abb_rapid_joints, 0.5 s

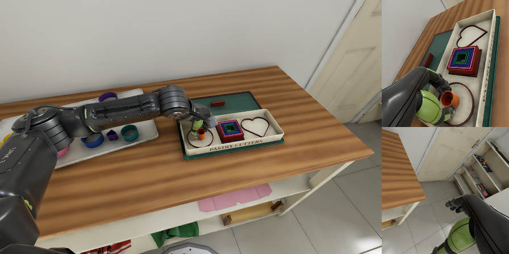R joints 79 104 -47 121 -98 91 -134, 329 -484 270, 1 0 -100, 87 -49 1, 96, tips 15 -12 123, 21 106 124, 4 106 125, -13 107 122, -28 104 102. L joints 69 34 -76 108 48 -70 49, 499 49 43, -1 -2 -100, -90 43 0, 26, tips 15 -25 124, 24 -67 125, 6 -66 125, -10 -42 56, -22 -41 51. Torso joints 349. Base. Head 10 48. Camera 98 12 515, 66 12 -75, 17 -98 0
T_ROB_R: MoveAbsJ [79.4,103.8,-47.1,121.5,-98.0,90.6,-134.3], vmax, fine, tool0;
T_ROB_R: g_MoveTo 96.0;
T_ROB_R: Set_thumb [14.9,-12.0,123.1];
T_ROB_R: Set_index [21.1,105.7,124.2];
T_ROB_R: Set_middle [4.0,106.3,125.3];
T_ROB_R: Set_ring [-12.5,106.7,121.6];
T_ROB_R: Set_little [-28.2,104.4,102.2];
T_ROB_L: MoveAbsJ [68.5,34.1,-76.3,107.5,47.6,-69.7,48.9], vmax, fine, tool0;
T_ROB_L: g_MoveTo 26.5;
T_ROB_L: Set_thumb [14.9,-24.8,124.3];
T_ROB_L: Set_index [24.5,-66.7,125.5];
T_ROB_L: Set_middle [6.4,-65.8,124.8];
T_ROB_L: Set_ring [-10.4,-42.4,56.1];
T_ROB_L: Set_little [-21.9,-41.4,51.0];
Set_torso [348.7];
Set_base [0.0,0.0,0.0];
Set_head [9.9,48.3];

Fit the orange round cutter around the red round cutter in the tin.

T_ROB_L: MoveAbsJ [67.7,34.1,-76.6,107.3,46.6,-69.0,49.0], vmax, fine, tool0;
T_ROB_L: g_MoveTo 11.4;
T_ROB_L: Set_thumb [16.0,-33.6,122.4];
T_ROB_L: Set_index [23.6,-61.7,124.3];
T_ROB_L: Set_middle [6.3,-62.5,123.7];
T_ROB_L: Set_ring [-10.6,-42.7,55.8];
T_ROB_L: Set_little [-21.4,-41.4,50.9];
